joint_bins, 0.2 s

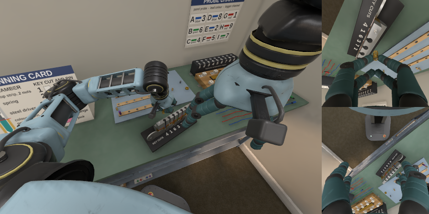R joints 128 29 -81 115 132 -98 2, 282 -44 365, 0 0 -100, 0 100 0, 112, tips 19 -66 131, 19 66 131, -19 66 131, -19 -66 131. L joints 67 44 -64 127 -118 100 157, 443 124 172, 35 -3 -93, 10 99 1, 7, tips 18 12 130, 19 -11 131, -19 -8 129, -19 6 129. Torso joints 727. Base. Head 20 50. Camera 125 27 572, 60 22 -77, 34 -94 0

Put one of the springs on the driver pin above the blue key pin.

128 128 128 128 128 128 128 255 128 128 128 128 128 128 128 128 128 128 128 128 124 128 124 131 124 124 127 0 128 128 128 128 128 128 128 128 128 128 128 128 128 128 128 128 128 128
